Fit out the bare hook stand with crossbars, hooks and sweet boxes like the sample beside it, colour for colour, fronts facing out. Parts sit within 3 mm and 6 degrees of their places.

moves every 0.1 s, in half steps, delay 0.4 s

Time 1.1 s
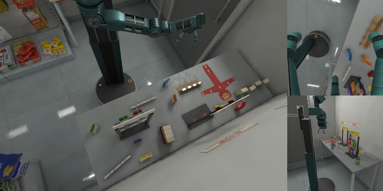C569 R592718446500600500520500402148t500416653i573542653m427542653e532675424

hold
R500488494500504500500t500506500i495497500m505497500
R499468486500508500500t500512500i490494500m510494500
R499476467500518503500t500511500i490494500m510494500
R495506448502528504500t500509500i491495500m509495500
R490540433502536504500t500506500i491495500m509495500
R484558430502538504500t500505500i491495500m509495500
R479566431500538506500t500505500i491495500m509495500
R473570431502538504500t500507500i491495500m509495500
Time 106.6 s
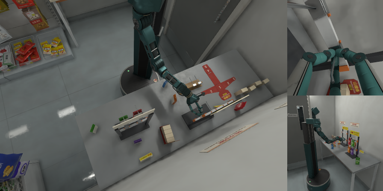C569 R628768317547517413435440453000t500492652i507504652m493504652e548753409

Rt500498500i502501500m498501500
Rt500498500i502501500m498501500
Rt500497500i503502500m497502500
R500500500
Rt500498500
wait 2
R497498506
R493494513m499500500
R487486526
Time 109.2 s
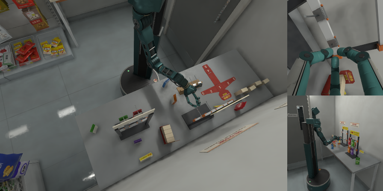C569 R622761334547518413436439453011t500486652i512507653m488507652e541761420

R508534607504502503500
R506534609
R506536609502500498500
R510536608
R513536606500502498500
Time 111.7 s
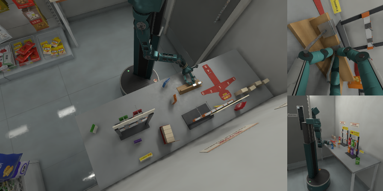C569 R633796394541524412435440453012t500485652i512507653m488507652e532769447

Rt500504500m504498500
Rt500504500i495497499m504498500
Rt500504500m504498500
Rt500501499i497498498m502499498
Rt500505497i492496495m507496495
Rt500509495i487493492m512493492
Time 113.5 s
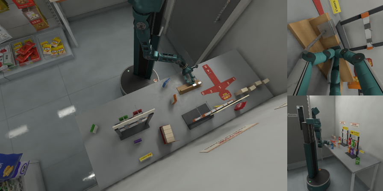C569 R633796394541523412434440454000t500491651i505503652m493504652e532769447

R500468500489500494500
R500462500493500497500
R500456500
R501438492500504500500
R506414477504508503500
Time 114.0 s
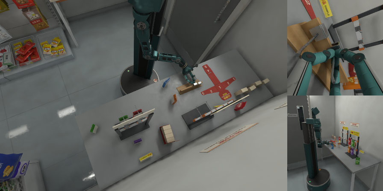C569 R633791394542511410431439461000t500491651i505503652m493504652e531769447

R514402458509510506500
R522404439513512508500
R526412426515512509500
R527416420515510509500
R527418420514506511500
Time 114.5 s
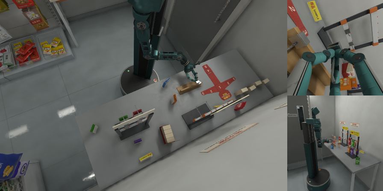C569 R633776392540509409430439464000t500491651i505503652m493504652e533768447

R529416422510502510500
R529416424509500508500m512492492
R526416426507496507500m512492492
R524414425507494505500m512492492
R518414424507492503500m512492492
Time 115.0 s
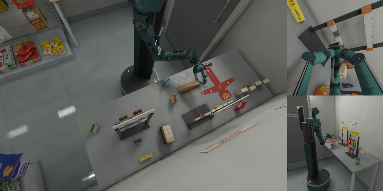C569 R639754374530523407432437462000t500491651i505503652m493504652e553760437

R512412423510490502500m512491492
R507412422514488501500m512491492
R508422416516488499500m512491492
R511436407516488499500i489493493m512491492
R515458411514492499500i489493493m511491492
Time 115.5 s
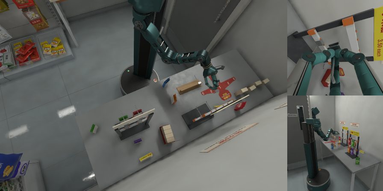C569 R646733354532531410437436456000t500491651i505503652m493504652e570744421

R516482428509496498500i489493493m511491492
R514502456504498499500i489493493m511491492
R508504481m511491492
Rm511491492
Ri489493493m511491493
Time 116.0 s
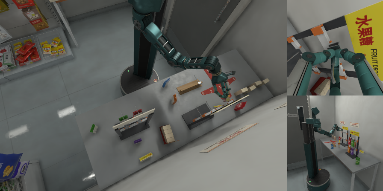C569 R649715332540542419442443442000t500491651i505503652m493504652e575721401

Ri489493493m511491493
R500504500498500500500i489493493m511491493
R502512500496498497500i489493493m511491492
R502516500496498497500i489493493m511491492
R500514500i489493493m511491492
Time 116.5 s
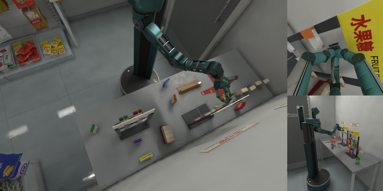C569 R651715326541543420442445440000t500491651i505503652m493504651e575717398

R498510500i489493493m511491492
R498506502i489493493m511491492
R497504504i489493493m511491492
R497502506i489493493m511491492
R497502507i489493493m511491492
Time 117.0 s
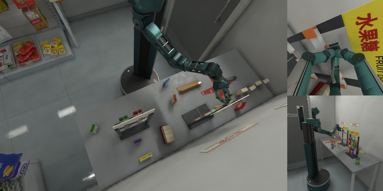C569 R651718326542541419442444441000t500491651i505503652m493504652e574719398

R497502506498500498500i489493493m511491492
R499506504493500497500i489493493m511491492
R500510502487500493500i489493493m511490492
R499514504481500490500i489493493m511490492
R497518504478500488500i489493493m511490492
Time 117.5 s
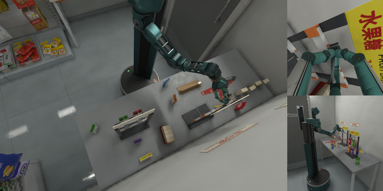C569 R650719327542541419442444441000t500491651i505503652m493504652e573721399

R497516504479500490500i489493493m511490493
Ri489493493m511490493
R500502500i489493493m511490492
Ri489493493m511490492
Ri489493493m511490492
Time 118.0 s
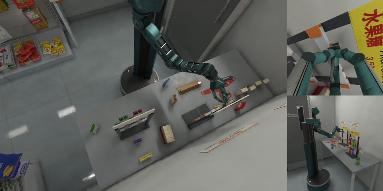C569 R650721328545528415438442448000t500491651i506503652m493504652e570730403

R500506500498500498500t499510495i489493493m511490492
R498520500493498495500i489493493m511490492
R498528500491498494500i489493493m511490492
R498526500493500497500i489493493m511490492
R500514500i490493493m511490492
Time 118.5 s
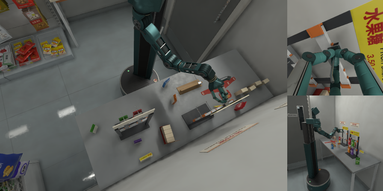C569 R650722328545523414437440451000t500491651i506503652m493504652e569733404

R500508500i490493493m511490492
Ri490493493m511490492
Ri490492493m511490492
Ri490492493m511490492
Rt500505497i495496496m505495496
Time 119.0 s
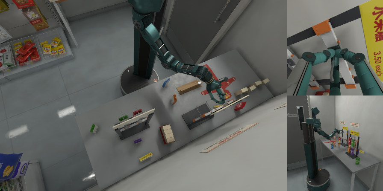C569 R650727328546517413435440454000t500491652i506503652m493504652e566738407

Rt500499500i499500500m501500500
Ri501500500m499500500
Rt500498500i501501500m499501500
Rt500498500i502501500m498501500
Rt500497500i502501500m498501500
Rt500498500i502501500m498501500
Rt500500499
Rt500501500i503502500m498501500
Rt500500501
R499498504t500499501
R496496509
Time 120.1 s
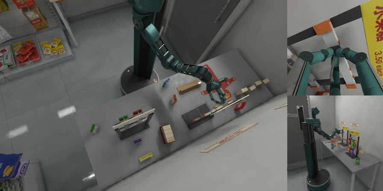C569 R650728328546517413435440454007t500486652i509505652m490506652e566738407

R490492519t500499500
R484482530
R479476537
R476470540
R482476533
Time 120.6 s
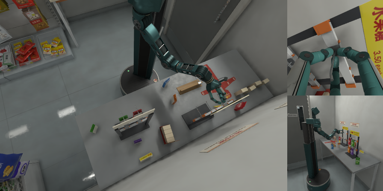C569 R649727329546517413435440454010t500486652i512507652m488507652e566738407

hold
R499498504
hold
R500498500
R493496513
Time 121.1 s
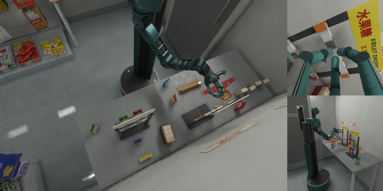C569 R644721338546517413435440454011t500486652i512507652m488507652e565742411

R483492537
R478506561504506499500
R482532576511518498500
R490564573514526499500
R497588560514530501500
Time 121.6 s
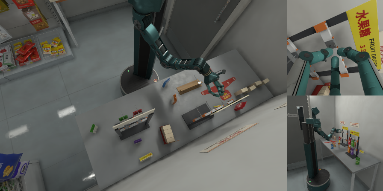C569 R644721340546517413435440454011t500486652i512507652m488507652e565742411

R498590544512528500500
R498574534508524500500
R498546522504516499500
R498520512
hold
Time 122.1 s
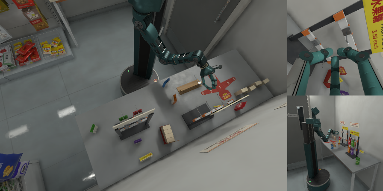C569 R640735356530525408427444461011t500486652i512507652m488507652e563750424

hold
hold
hold
hold
R500498498
hold
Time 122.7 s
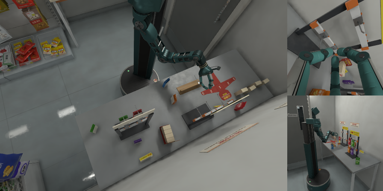C569 R639743360522528406423446466011t500486652i512507652m488507652e562753429

R500500498
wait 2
B500500501
B503500511
B509500528
R502500500 B515501547
B519501559
